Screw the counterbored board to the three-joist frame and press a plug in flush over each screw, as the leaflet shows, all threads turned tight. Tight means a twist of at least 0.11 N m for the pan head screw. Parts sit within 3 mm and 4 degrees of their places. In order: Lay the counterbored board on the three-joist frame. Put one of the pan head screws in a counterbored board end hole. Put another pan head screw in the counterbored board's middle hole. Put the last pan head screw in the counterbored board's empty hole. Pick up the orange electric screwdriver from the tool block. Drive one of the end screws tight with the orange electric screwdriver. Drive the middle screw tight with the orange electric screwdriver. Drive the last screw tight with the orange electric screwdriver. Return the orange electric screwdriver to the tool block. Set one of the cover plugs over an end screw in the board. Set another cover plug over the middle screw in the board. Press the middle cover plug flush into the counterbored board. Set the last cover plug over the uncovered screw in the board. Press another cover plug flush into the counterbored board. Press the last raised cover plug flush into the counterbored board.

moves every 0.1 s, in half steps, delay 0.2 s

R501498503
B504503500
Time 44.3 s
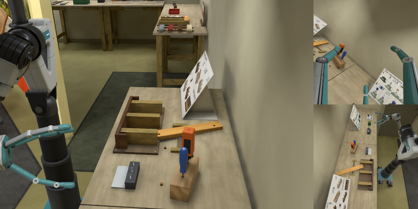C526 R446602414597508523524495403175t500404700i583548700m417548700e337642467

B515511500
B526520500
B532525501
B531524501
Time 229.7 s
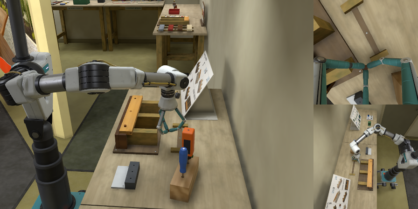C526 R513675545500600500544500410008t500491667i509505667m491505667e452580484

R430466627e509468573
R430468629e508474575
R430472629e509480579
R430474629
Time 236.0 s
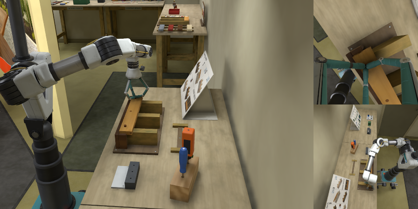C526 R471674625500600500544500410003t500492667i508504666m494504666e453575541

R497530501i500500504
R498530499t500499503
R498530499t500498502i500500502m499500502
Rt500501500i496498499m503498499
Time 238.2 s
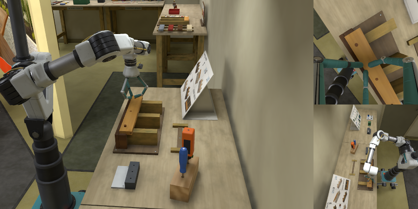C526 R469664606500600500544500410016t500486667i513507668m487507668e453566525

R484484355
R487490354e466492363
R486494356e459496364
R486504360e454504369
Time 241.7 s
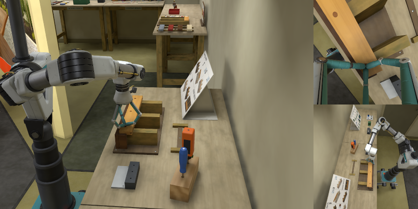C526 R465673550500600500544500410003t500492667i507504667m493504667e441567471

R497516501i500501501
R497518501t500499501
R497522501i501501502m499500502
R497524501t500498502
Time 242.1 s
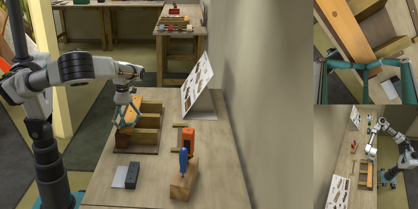C526 R465673550500600500544500410003t500492667i507504666m493504666e441568471

R498526499i501500503m499500503
R498528499t500500501i499499501m501499501
R498528499t500503500i496497499m504497499
R498530499t500506498i493495496m507495496
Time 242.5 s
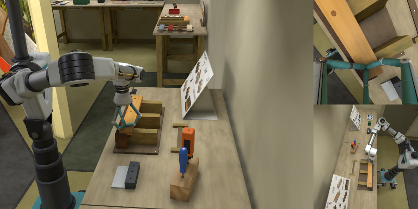C526 R465675551500600500544500410003t500493665i507505666m493504666e442569472

Rt500507497i490493495m509494495
Rm509494496
R500524496t500507498i490493497m510494497
Rt500508498i489493496m511494496
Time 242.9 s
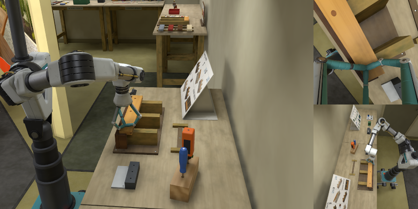C526 R464675551500600500544500410000t500496662i505504662m495503662e442569472

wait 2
R499502497t500505500i492495499m508495499e497496497
R497476501500502500500t500492510i504502510m496502510
R496444500503502493500t500477517i516509513m484509513
R491418501506500485500t500492504i505503501m495503501
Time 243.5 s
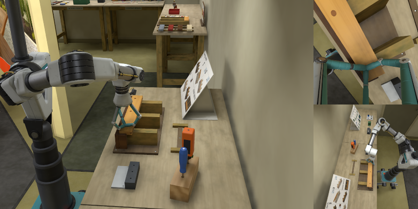C526 R464675551501600500544500410000t500496663i505503663m495503663e442569472

R488410502507500479500t500497494i504502495m496503495
R488418502507500477500t500497492i505503495m495503495e451456467
R488430502508500471500t500488498i512507499m488507499e447456465
R487434501511500463500t500485509i514508509m486508509e439458460
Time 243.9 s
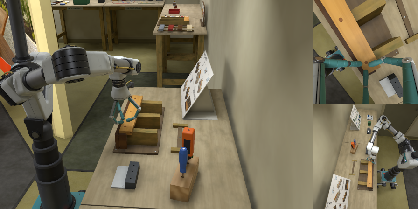C526 R464665551507600502543499410017t500484670i512507669m488507668e437563468

R481434499513500458500t500484524i515508524m486508524e433462453
R482434497514500456500t500490526i508504526m492505526e431466452
R484436498514500456500t500486518i513507519m487507519e431468452
R484436498514500456500t500483507i514508508m486508508
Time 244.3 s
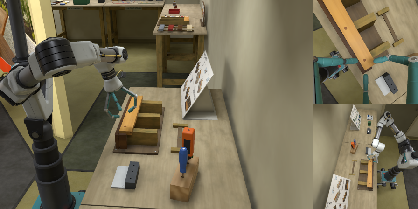C526 R464654551526596508543496410057t500465681i530518681m470518680e427555463

R483436499515500454500t500481503i517510503m484509503
R483440499514500456500t500483501i515509501m485509501
R487452501512500466500t500484500i515509500m485509500
R493468501507500477500t500484500i514508500m485509500
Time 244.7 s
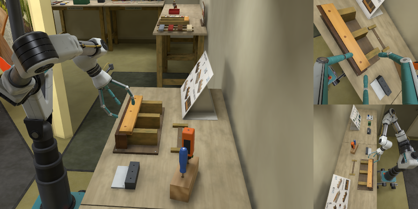C526 R463642550549586515541493409099t500443699i548528700m452528699e417550457

R496478505504498484500t500484500i514508500m485508500e474492489
R493488517503496488500t500484500i514508500m486508500e457440526
R491490518502496490500t500484500i514508500m486508500e412378572
R494486504502500490500t500489500i510506500m490506500e364340609
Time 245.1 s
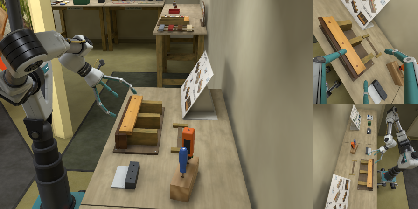C526 R463635551563575520540491409145t500421700i568539700m431540700e411548455

R497482490e365370596
R502484486502504496500i501501500m499501500e408428555
R502492490e456474519
Re487496501
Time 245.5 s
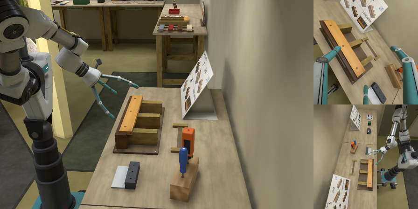C526 R462633552567571522541490409175t500404700i583548700m416548700e395526470

hold
hold
hold
hold
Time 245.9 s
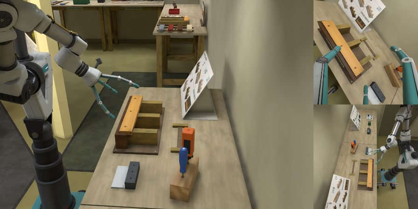C526 R463633550567571522540490409175t500404700i583548700m416548700e389523473

hold
hold
hold
hold
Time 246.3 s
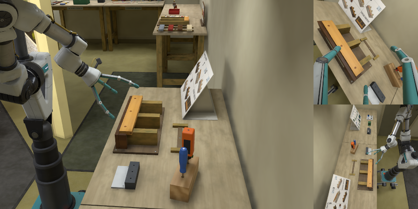C526 R463633550567571521540490409175t500404700i583548700m416548700e389523473

hold
hold
hold
hold
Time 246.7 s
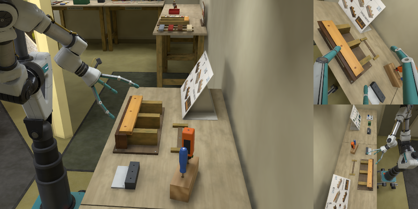C526 R463632550567571521540490409175t500404700i583548700m416548700e389523473

hold
hold
hold
hold
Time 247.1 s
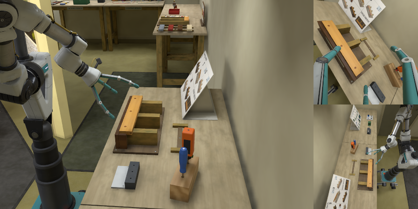C526 R463632550567571521540490409175t500404700i583548700m416548700e389523473

done
